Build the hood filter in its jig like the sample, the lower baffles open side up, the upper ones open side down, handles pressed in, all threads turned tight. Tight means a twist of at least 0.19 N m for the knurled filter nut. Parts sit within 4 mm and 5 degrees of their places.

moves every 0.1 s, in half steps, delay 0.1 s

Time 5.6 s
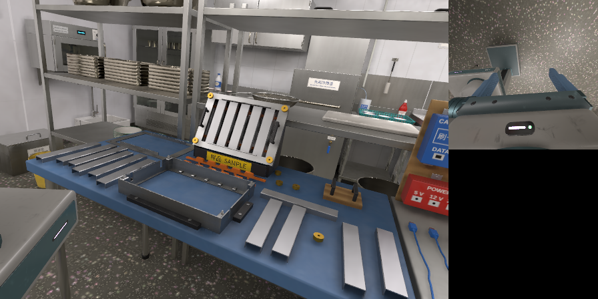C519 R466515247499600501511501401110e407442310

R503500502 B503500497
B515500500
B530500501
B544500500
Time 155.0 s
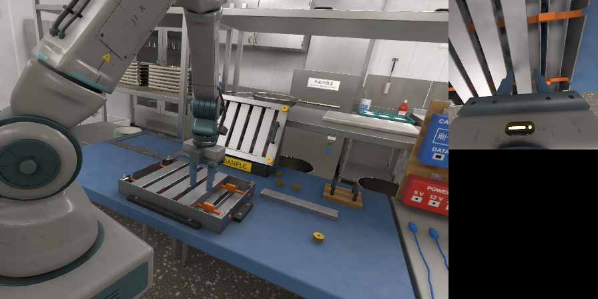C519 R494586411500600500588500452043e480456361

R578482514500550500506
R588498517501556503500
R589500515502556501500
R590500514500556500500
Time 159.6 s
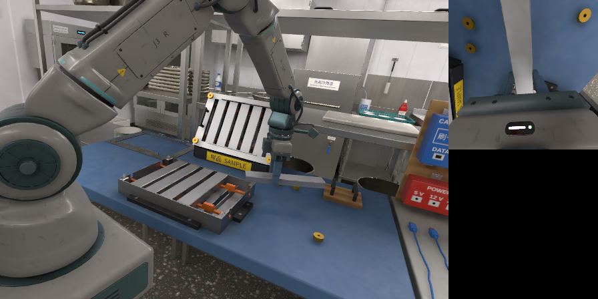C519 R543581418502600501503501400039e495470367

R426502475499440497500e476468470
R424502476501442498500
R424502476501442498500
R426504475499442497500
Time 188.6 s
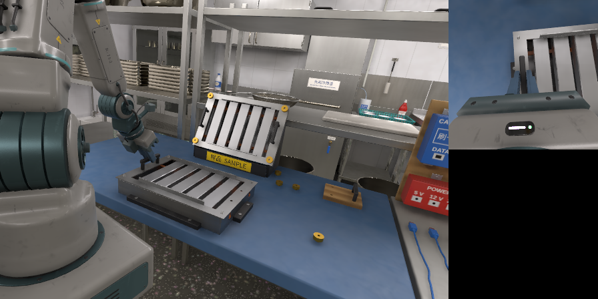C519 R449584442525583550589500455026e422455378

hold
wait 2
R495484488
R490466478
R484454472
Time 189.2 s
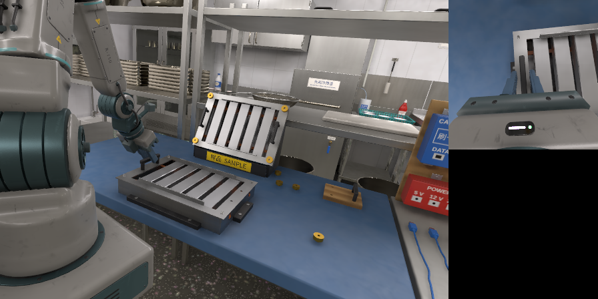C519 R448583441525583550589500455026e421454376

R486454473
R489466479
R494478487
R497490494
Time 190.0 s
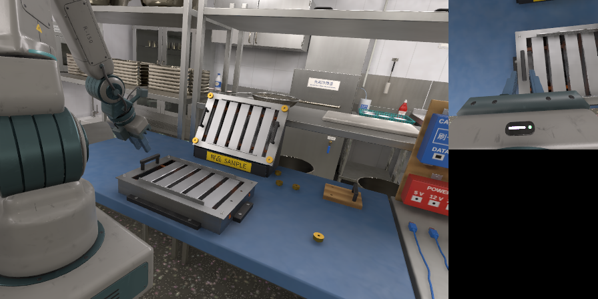C519 R445573435525583550589500455026e417449361

B517500500
B532500500
B543500500
B545500500
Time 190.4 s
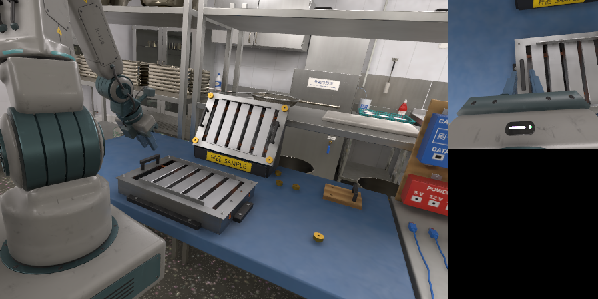C519 R450573442525583550589500455026e421449367

B537500500
B521500500
hold
hold
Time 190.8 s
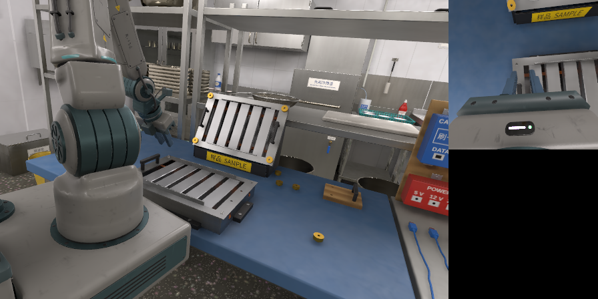C519 R459573454525583550589500455026e430449380

hold
hold
hold
hold
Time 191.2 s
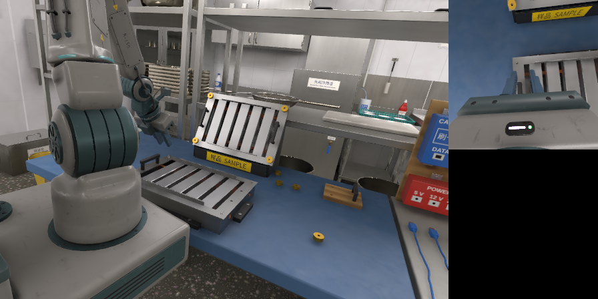C519 R458573453525583550589500455026e430449379

R523500497500500500503
R549500496
R573502494499500502500
R581502492497498501500
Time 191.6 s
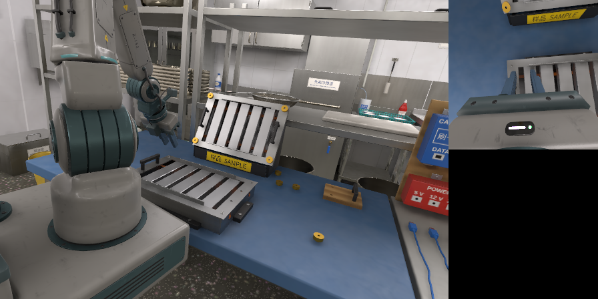C519 R465573452525583550589500455029e435448380

R586502493497498501500
R586502493497500501500
R588502492497500501500
R588502492497500501500
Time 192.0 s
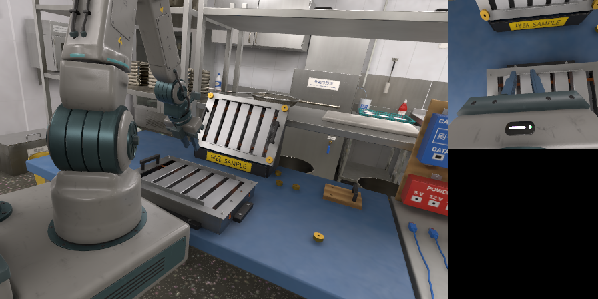C519 R483573451524584548590500456029e450447382

R591502491497500501500
R593502492497500501500
R594502491
R597502490497500501500
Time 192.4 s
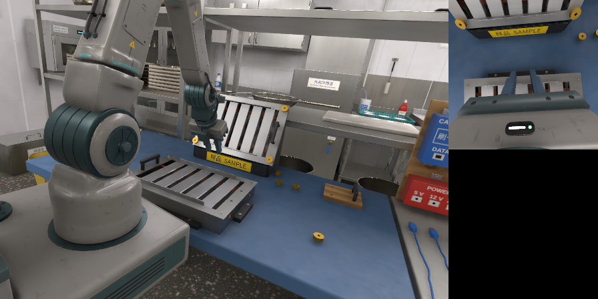C519 R502574450523586547590500457029e465448381

R604502489496500502500
R608502490
R609504488497500501500
R607504489497500501500
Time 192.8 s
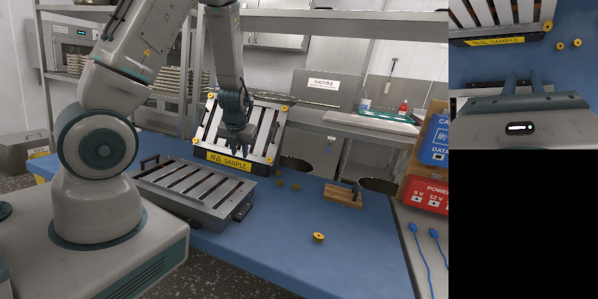C519 R524574448521587545590500457029e484452376

R608502490497500501500
R609502488497500501500
R607502489497500501500
R606502490
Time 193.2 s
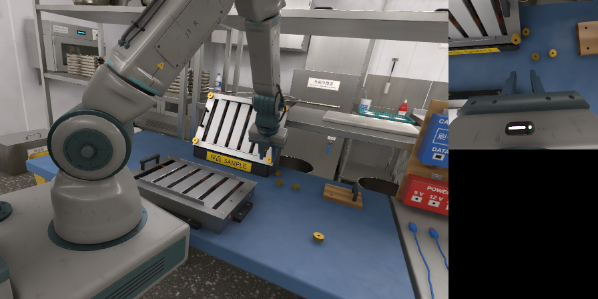C519 R547575446520588543591500458029e502459369

R606502490497500501500
R606504490
R606504490497498501500
R606502490497498501500
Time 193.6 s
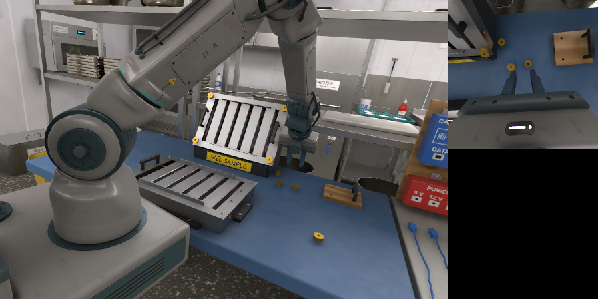C519 R570576444519589541591500458029e516469363

R606502490497500501500
R603502491497500501500
R604502489497500501500
R606502490497500501500
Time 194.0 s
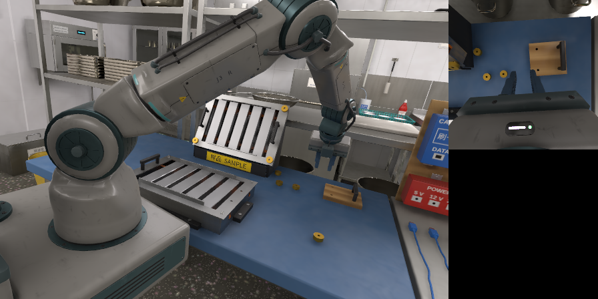C519 R593576442518590539591500459029e528482361

R605504492
R597504493498500499500
R583500493498500499500
R564498494498500499500
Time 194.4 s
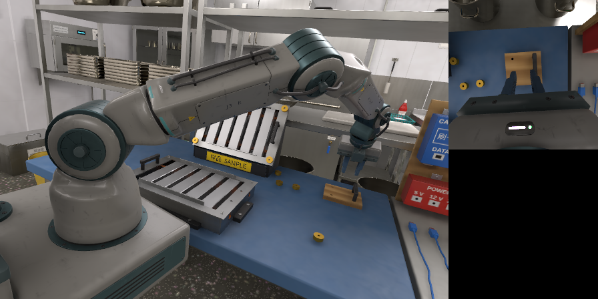C519 R615577440516591538592500460029e537499365

R541500497
R524500498
hold
hold
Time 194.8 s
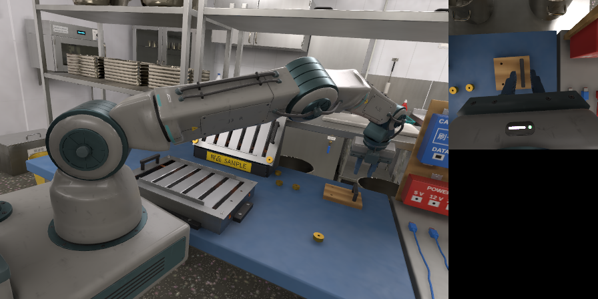C519 R623577440516591538592500460029e540510371

hold
hold
R498522503499502502500
R494546506
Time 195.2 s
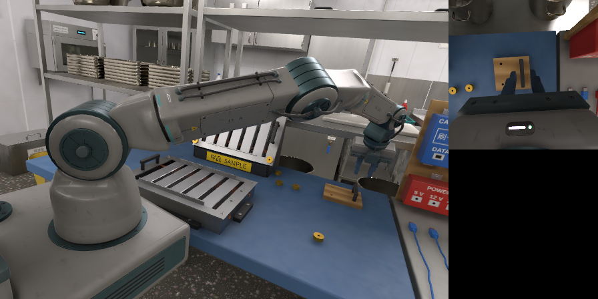C519 R623577440517591538592500460029e540510371

R496564507499502502500
R498562503500502500500
R497550501
R500530500
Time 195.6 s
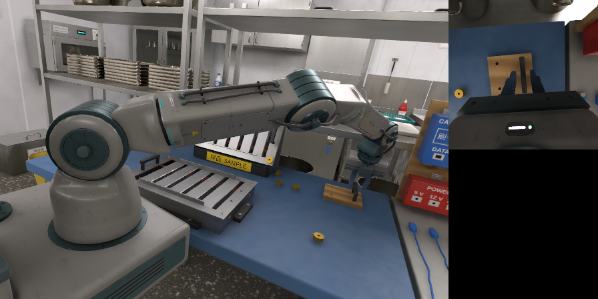C519 R622591441516592537591501458029e541515372

R500514500
hold
hold
R500498500500500500471
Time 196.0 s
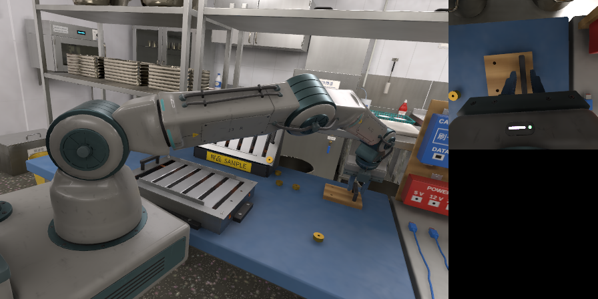C519 R622593441516592537591500458029e541517372

hold
R500500500
hold
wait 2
R500484500
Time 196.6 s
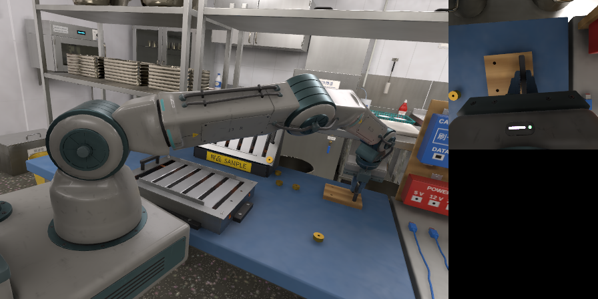C519 R622593441516592537591500458011e541517372

R500466500
R498448499
R498440499
R500440500
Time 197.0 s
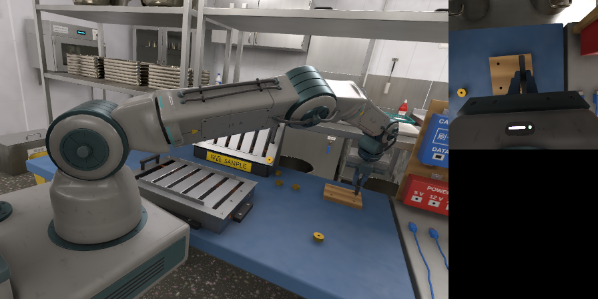C519 R622585441517592537591500458011e540514372

R500452500
R500468500
R500480500
hold
